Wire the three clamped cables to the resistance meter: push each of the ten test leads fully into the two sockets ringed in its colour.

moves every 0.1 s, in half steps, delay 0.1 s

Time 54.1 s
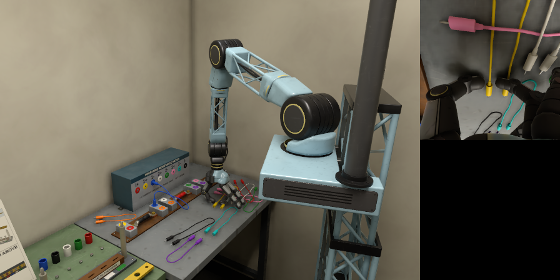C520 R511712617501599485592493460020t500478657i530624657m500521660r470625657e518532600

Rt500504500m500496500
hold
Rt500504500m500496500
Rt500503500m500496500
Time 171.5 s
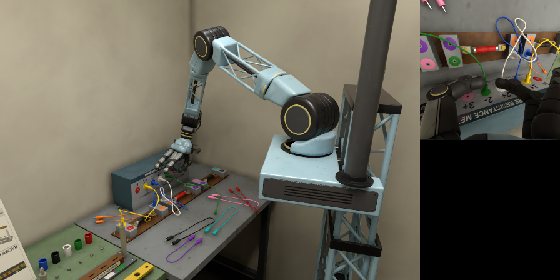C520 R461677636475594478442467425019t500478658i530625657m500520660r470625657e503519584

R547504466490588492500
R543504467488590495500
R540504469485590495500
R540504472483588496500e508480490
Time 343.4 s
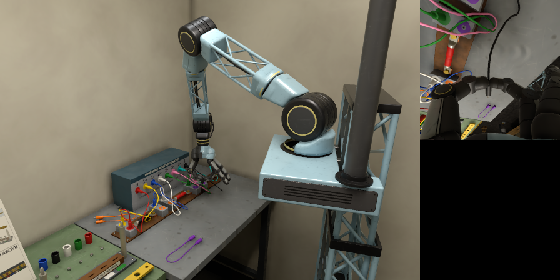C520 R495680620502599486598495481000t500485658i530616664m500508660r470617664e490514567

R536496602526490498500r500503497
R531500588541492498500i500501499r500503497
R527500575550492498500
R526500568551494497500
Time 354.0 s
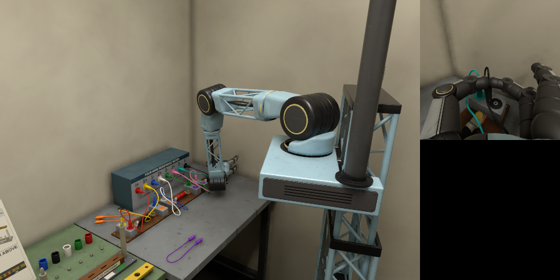C520 R517689698508498600600504492000t500487658i530595676m500507661r470599675e506579599

R468500494
R480498496
Rt500512493i500499500m500481488r500498500
R511500501t500511494m500483489e500502500
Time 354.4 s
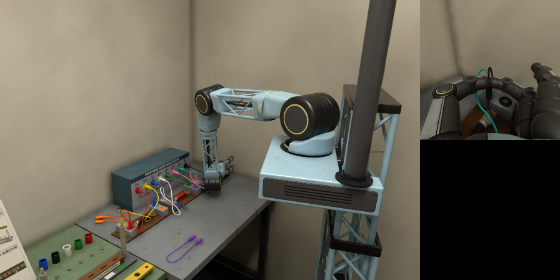C520 R511689697508498600600504492000t500487658i530595676m500507661r470599675e504579598

R522500504r500498501e501504501
R531500504t500511493r500498501
R534498507
R532498506
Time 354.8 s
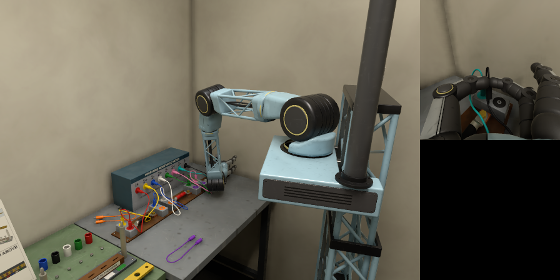C520 R516689698508498600600504492000t500487659i530594676m500507661r470596676e504579598

R528502504
R518502502
R511500503
hold
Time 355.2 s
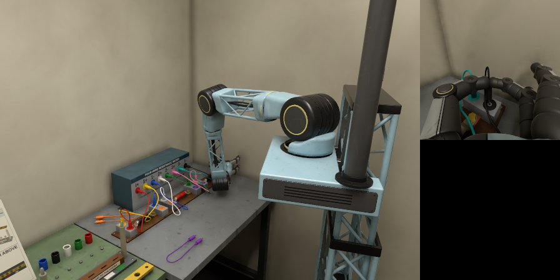C520 R521689699508498600600504492000t500487659i530594676m500507661r470595676e506579600

hold
hold
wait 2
R501498499500502503500
R500498497501502504500
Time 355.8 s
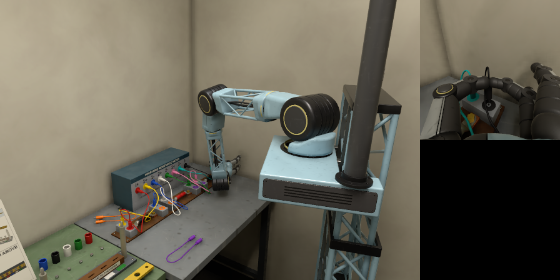C520 R521689699508498600600505492000t500487659i530594676m500507661r470595676e507580600

R500502497500500503500
R500506500
R500506500
R499506499
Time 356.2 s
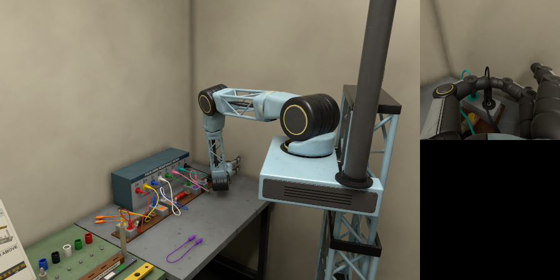C520 R521689699508498600599506492000t500487659i530594676m500507661r470595676e507580600

R499506493
R501502486
R500504479t500513492i500501500m500479486
R498506477t500515490m500476483
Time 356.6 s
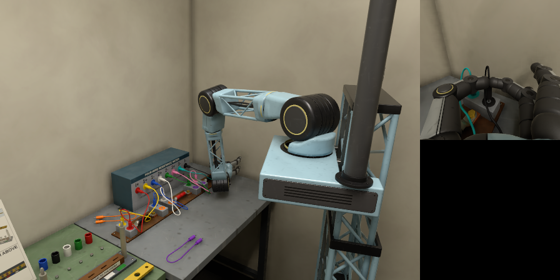C520 R521690697508498600599506492000t500487659i530594676m500507661r470595676e507580600

R499506484t500517488m500473479
R500504492t500520486m500470476
Rt500522484m500467472
Rm500466471
Rt500523483
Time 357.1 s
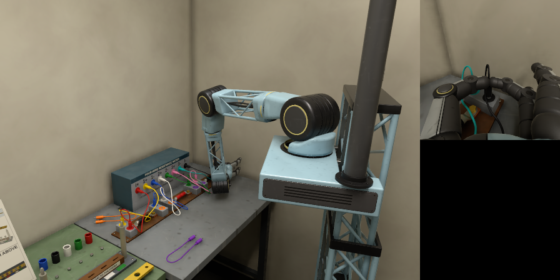C520 R521691695508498600599506492000t500488659i530595676m500507662r470595676e506580600

Rm500465470
hold
hold
R500506497
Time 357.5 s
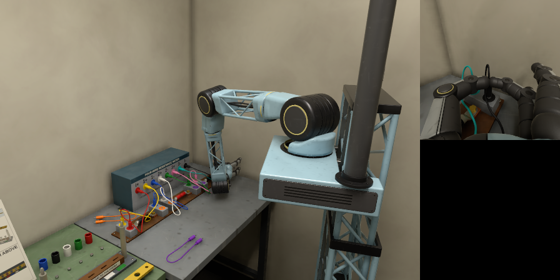C520 R521691695508498600599507492000t500488659i530595676m500507662r470595676e506581600

R500512494
R500518494
R499520496
R502524496
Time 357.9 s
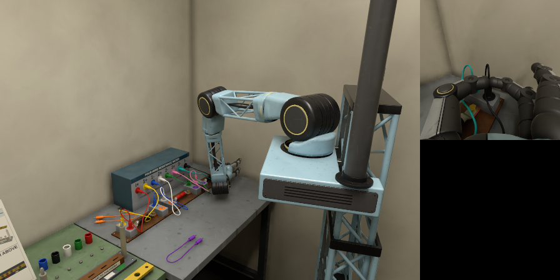C520 R521692695508497600599507492000t500488659i530595676m500507662r470595676e506582600

R502522496
R502522493
hold
hold
hold
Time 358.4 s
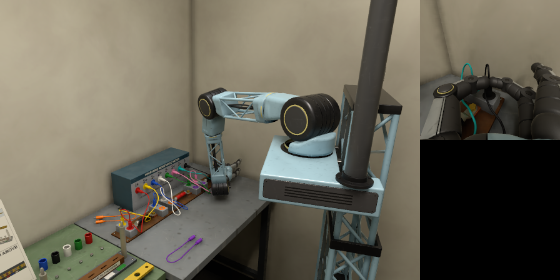C520 R521692695508497600599507492000t500488659i530595676m500507662r470595676e507583600

hold
R502510493
R502500493
R500498494t500516487i500508496m500475478r500508496
Rt500502494i500519489m500496491r500519490
R500498494t500492499i500522486m500511497r500523486
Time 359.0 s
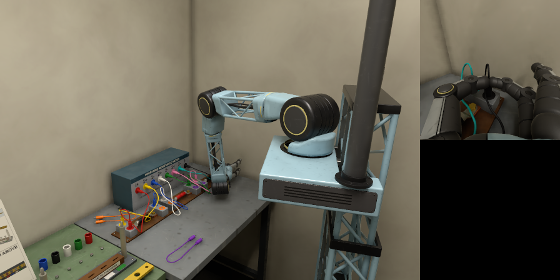C520 R521692695508498600599506492000t500488660i530596676m500507663r470596676e506582600

Rt500489500i500519487m500514498r500520486
Rt500489501i500513490m500515500r500512490
Rt500494500i500508494m500507501r500510492
Rt500498499i500505496r500508493
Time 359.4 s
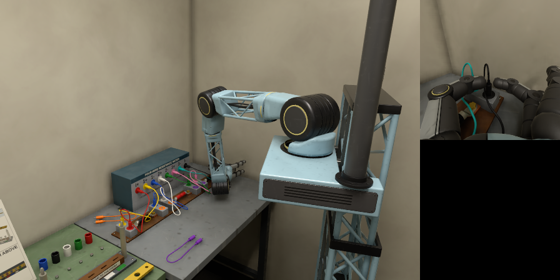C520 R521692694508498600599506492016t500479659i530619661m500519659r470618663e506582600

Rt500501499r500504496
Rm500499500
hold
hold
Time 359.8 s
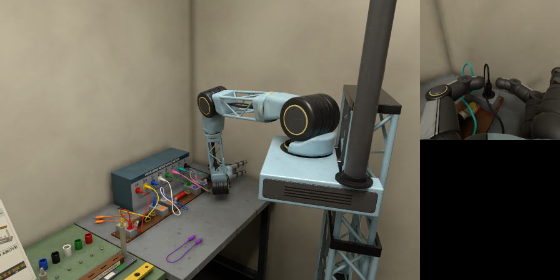C520 R521692694508498600599506492020t500478657i530624657m500521660r470624657e506581600

R496496469
R493490433
R486482404490500501500
R480476391480500502500
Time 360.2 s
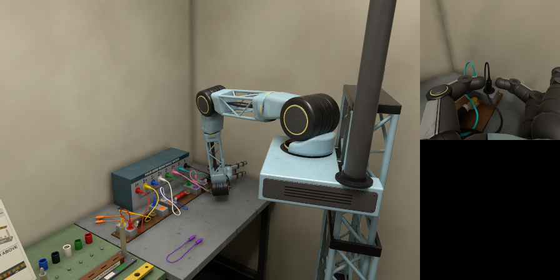C520 R521692690508499600599506492019t500478657i530624657m500520660r470624657e504579598

R473472387472502501500e465398473
R470472387464502502500
R469472391459500499500
R473478395455498492500
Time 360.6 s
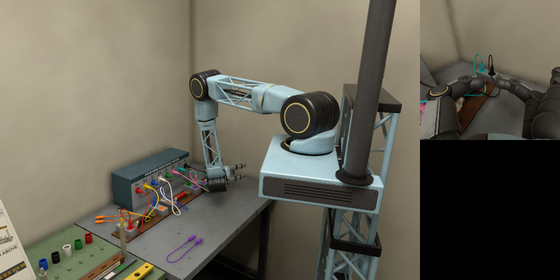C520 R515686664508518598599506491019t500478657i530624657m500520660r470624657e498560593

R472478401451492479500
R472482404449486471500
R472486407448478463500
R475490410448472461500
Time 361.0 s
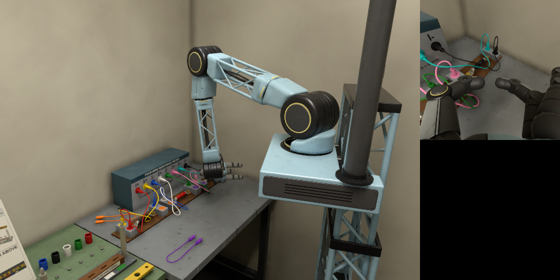C520 R509683643507548587600491497019t500478657i530624657m500520660r470624657e497535587

R473494411448466461500
R475496412448460461500
R473496414450454462500
R476496414451448464500
